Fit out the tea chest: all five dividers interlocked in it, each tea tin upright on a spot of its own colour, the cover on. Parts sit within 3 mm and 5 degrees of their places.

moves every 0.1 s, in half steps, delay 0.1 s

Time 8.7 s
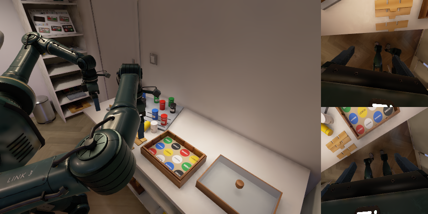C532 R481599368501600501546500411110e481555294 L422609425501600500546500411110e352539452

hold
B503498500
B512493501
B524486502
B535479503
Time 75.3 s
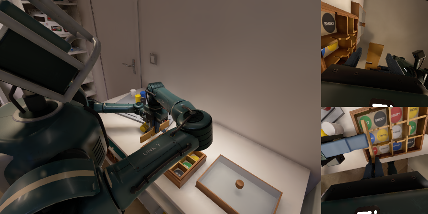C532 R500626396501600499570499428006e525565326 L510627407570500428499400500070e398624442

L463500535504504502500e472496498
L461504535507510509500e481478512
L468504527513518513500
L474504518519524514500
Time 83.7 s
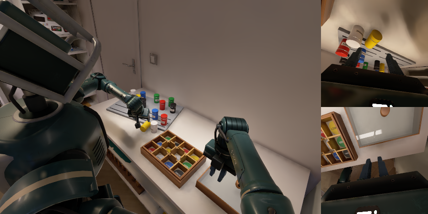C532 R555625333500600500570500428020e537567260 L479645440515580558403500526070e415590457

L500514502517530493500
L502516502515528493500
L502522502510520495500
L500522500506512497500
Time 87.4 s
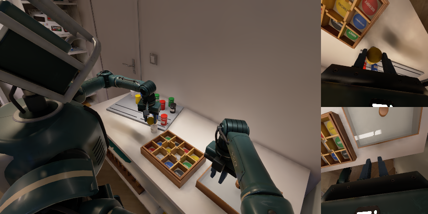C532 R555625333501600500570500428020e538567260 L494633420502600508404500528042e430587455

L529488466465490509500
L529490466465488507500
L529490466465488505500e521504492
L529490466465490505500
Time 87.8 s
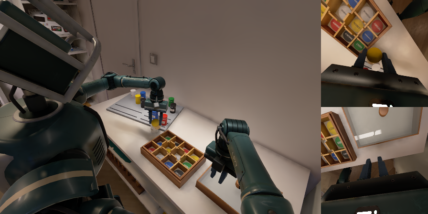C532 R555625333501600500570500428020e538567260 L500631412496598481402500519042e436588453

L529490468465490505500
L529492468463488505500
L529494468464488503500
L529496470464488503500
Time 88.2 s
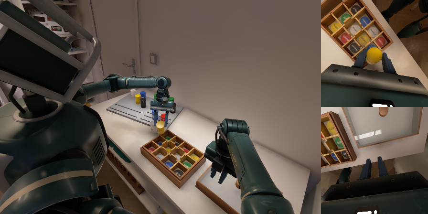C532 R555625333501600500570500428020e538567260 L507629405495589455401500511042e439592451

L529496468464490503500
L531502462468490501500
L534508457472490500500
L527516464482494501500
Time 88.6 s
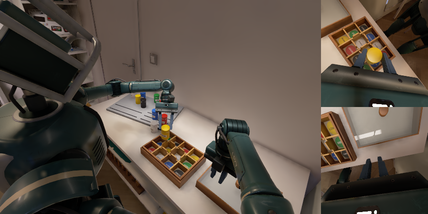C532 R555625333501600500570500428020e538567260 L514629397498574433400500503042e442599448

L518522477
L507516491
hold
L500500500
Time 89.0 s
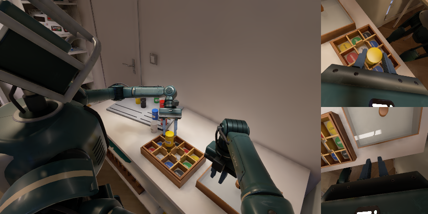C532 R555625333501600500570500428020e538567260 L517632393499571429400499501042e444601446

hold
L500504500
L498520502502500500500
L498540502504498500500
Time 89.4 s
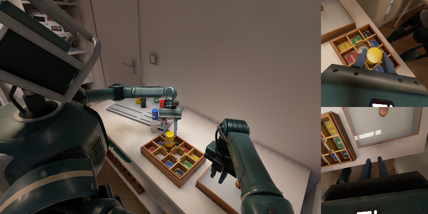C532 R555625333501600500570500428020e538567260 L517634393499571430400499501042e444602446

L500558500e494514498
L500562500
L500548500
L500532500
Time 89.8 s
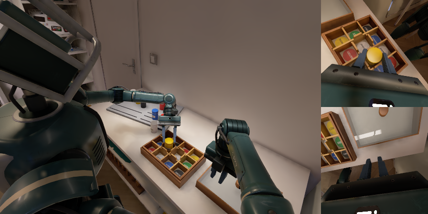C532 R555625333501600500570500428020e538567260 L517647393499572430400499500042e443606444

L500514500
L498504500500500500511
hold
hold
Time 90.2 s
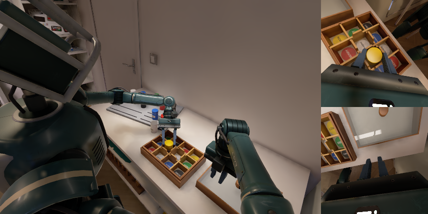C532 R555625333501600500570500428020e538567260 L516648393499572430400499500053e443607444

hold
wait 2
L500478500
L500458504
L490456523506500498500
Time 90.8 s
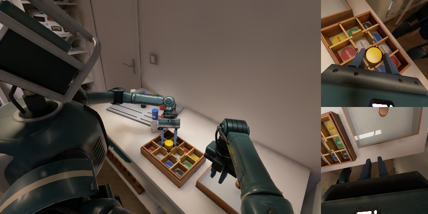C532 R555625333501600500570500428020e538567260 L516645393499572430400499500053e443605445

L480466545514502499516
L473476558524502500500
L471488566532502501500
L470496570536502501500e474462522
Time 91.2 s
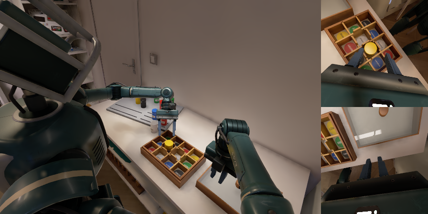C532 R555625333501600500570500428020e538567260 L512638404499581441400500501069e438598450

L470500570538502499500e474462520
L470502570538502499500
L468504570538502499500
L470506570538502499500
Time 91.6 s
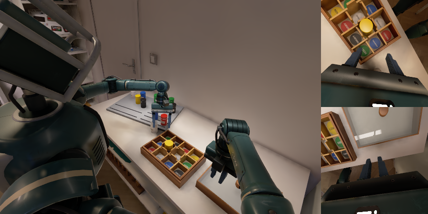C532 R555625333501600500570500428020e538567260 L504638421499595470400500503069e432592454

L470508570536502499500
L470514568534502499500
L471520564532500501500
L478526550520500500500
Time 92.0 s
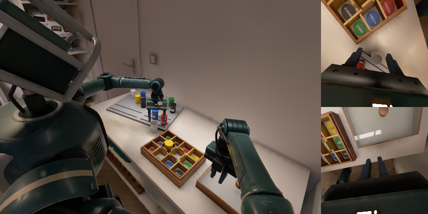C532 R555625333501600500570500428020e538567260 L498641436500600496400500504069e425589456

L487528531508500499500
L495520514
hold
L500500500
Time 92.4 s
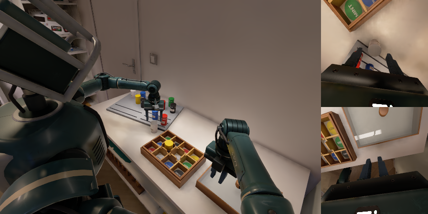C532 R555625333501600500570500428020e538567260 L496645440500600500400500504069e423590456

hold
L500502500
L500514502
L500526502
L500534500
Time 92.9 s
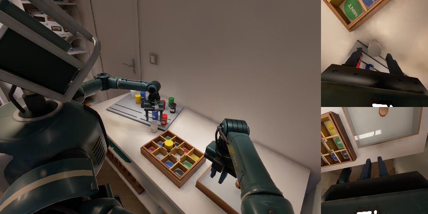C532 R555625333501600500570500428020e538567260 L496647441500600500400500504069e423591456

L500536500500500500460
L500526500500502502460
L500516500500502500460
L500508500
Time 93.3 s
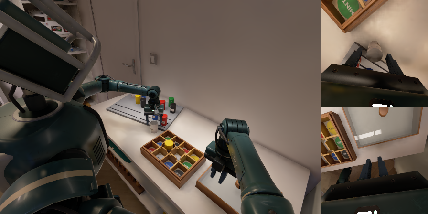C532 R555625333501600500570500428020e538567260 L496654441500600500400500505069e423594456

hold
L500500500500498500460
L500500500500498500460
L500500500500500500460
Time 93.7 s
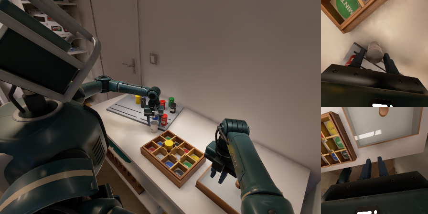C532 R555625333501600500570500428020e538567260 L496654441500600500400500504043e423594456

L500500500500500500490
L500500500500500500490e502490502
L500500500500500500490e502490502
hold
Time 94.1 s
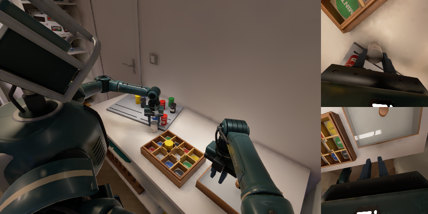C532 R555625333501600500570500428020e538567260 L496654441500600500400500504043e423593456

hold
L500476496
L501452486500502500500
L507434462500506500500
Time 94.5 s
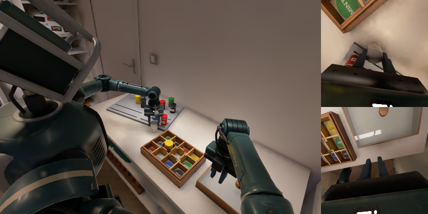C532 R555625333501600500570500428020e538567260 L496649439500600500400500505043e423591456

L511430437502510500500
L515438415502512502500
L516452403500512502500
L518462397498512500500
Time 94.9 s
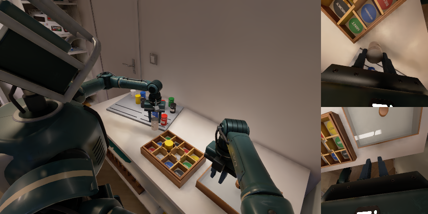C532 R555625333501600500570500428020e538567260 L499637425500600501401500512043e432588454

L516470397500512500500
L519474395500512500500
L519478393500512500500e573490464
L516484399500512500500e572492458
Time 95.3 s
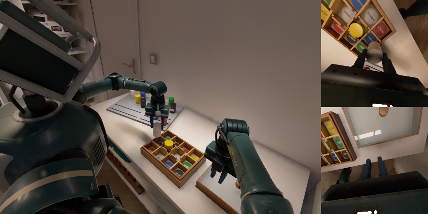C532 R555625333501600500570500428020e538567260 L503631401500600500402500521043e448586447

L516494409498508500500e562496459
L511508437498504500500
L507518468
L503516490
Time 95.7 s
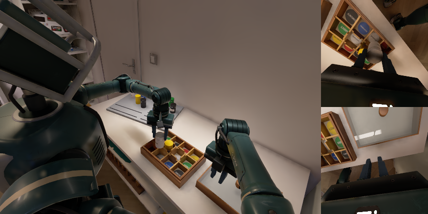C532 R555625333501600500570500428020e538567260 L505631384500600500403500526043e457587440

L500506498
hold
hold
L500516498
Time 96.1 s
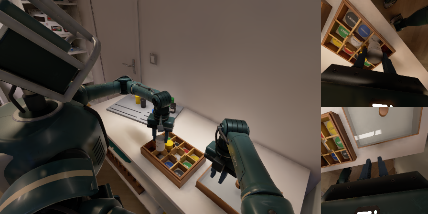C532 R555625333501600500570500428020e538567260 L506632384500600500403500526043e458587440

L500534498
L500548498
L500556500
L500558500
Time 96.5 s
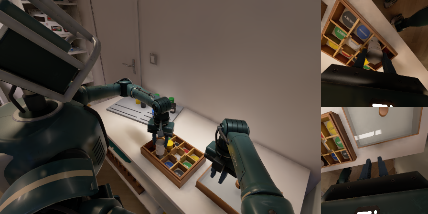C532 R555625333501600500570500428020e538567260 L505643383500600500403500526043e457592440

L500552500
L500538500
L500522500
L500510500
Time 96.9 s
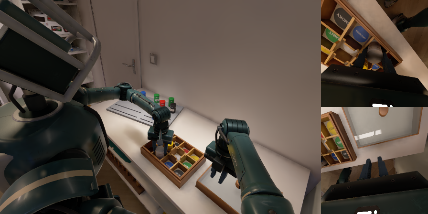C532 R555625333501600500570500428020e538567260 L506650383500600500403500526043e456597439

L500504500500502500510
hold
L500502500500500500500
hold
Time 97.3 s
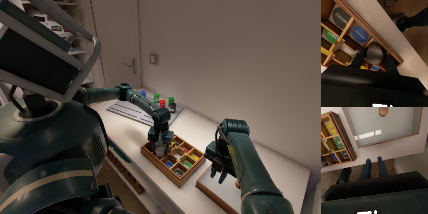C532 R555625333501600500570500428020e538567260 L506651383500600500404500527053e456597439

hold
hold
L500480500
L500460502
L501450514
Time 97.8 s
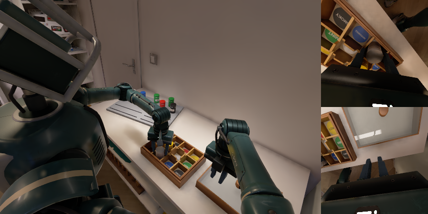C532 R555625333501600500570500428020e538567260 L506648383500600500404500526053e456595440

L503452532500500500517
L505464563
L507476587
L508486597500502500500
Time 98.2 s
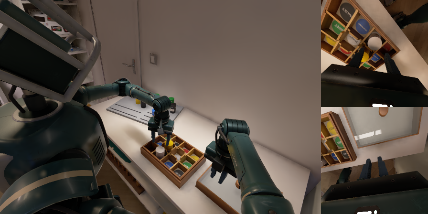C532 R555625333501600500570500428020e538567260 L507638396500600500404500526070e450590445

L508492599
L508494599500502500500
L508494599
L510494599500502500500e473482516
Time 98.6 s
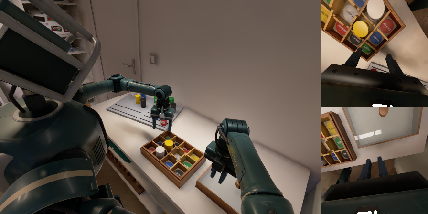C532 R555625333501600500570500428020e538567260 L508637416500600500404500528070e441588451

L510496597
R500500500 L508498599500502500500
L508500599
L508506593
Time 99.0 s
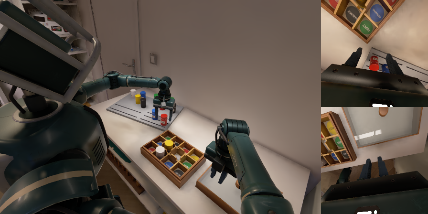C532 R555625333501600500570500428020e538567260 L511636440500600499404500529070e437586453

L507514585502502500500
L505522561
L503524532
L503516512
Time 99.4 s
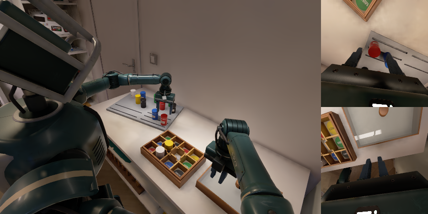C532 R555625333501600500570500428020e538567260 L512640454499600500405499530070e437587453

hold
hold
hold
hold
L498514502
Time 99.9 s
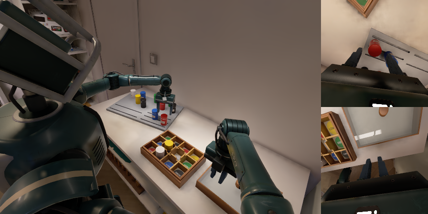C532 R555625333501600500570500428020e538567260 L512641454499600500405499530070e437587453

L498528504
L498536504
L500536500498500498460
L500528500498500498460
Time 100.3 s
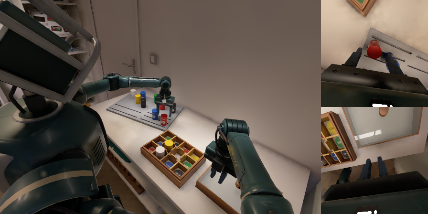C532 R555625333501600500570500428020e538567260 L511648455500600500405500530066e437590452

L500518500500500500460
L500508500502500500460
L500502500500500500460
L500500500500500500490
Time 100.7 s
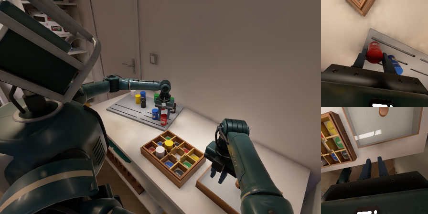C532 R555625333501600500570500428020e538567260 L511650455500600500405500530043e436591452

L500500500500500500490
L500500500500500500490
hold
hold
L504482494
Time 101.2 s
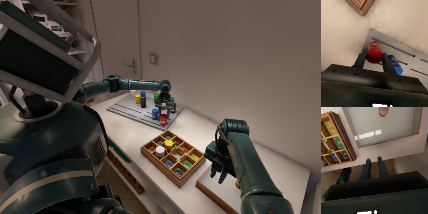C532 R555625333501600500570500428020e538567260 L511650455500600500405500530043e436591452

L507462483
L520452455e520476496
L532452430500498500500
L537458417
